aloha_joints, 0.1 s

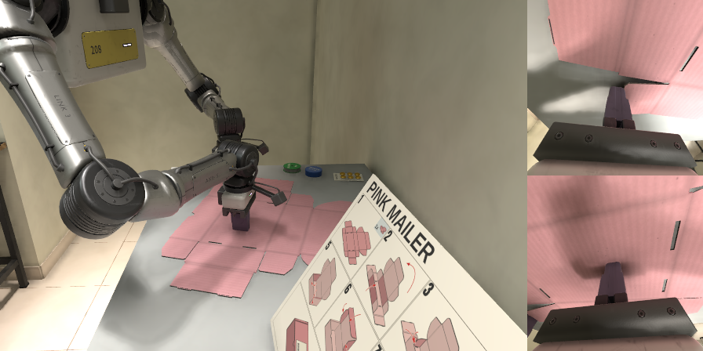R joints 36 23 -75 99 42 -85 72, 386 -39 15, 0 7 -100, -3 -100 -7, 0. L joints 11 43 -54 123 33 -92 58, 288 197 29, 0 0 -100, -3 -100 0, 0. Torso joints 424. Base. Camera 616 -825 483, -20 90 -38, 98 22 0
[0.186, 0.751, -0.945, 2.148, 0.571, -1.600, 1.019, 0.00, 0.628, 0.395, -1.303, 1.736, 0.728, -1.488, 1.260, 0.00, 0.424, 0.000, 0.000, 0.000]

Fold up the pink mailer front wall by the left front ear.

[0.194, 0.742, -0.913, 2.207, 0.636, -1.610, 1.035, 0.00, 0.620, 0.396, -1.306, 1.722, 0.723, -1.471, 1.255, 0.00, 0.423, 0.000, 0.000, 0.000]
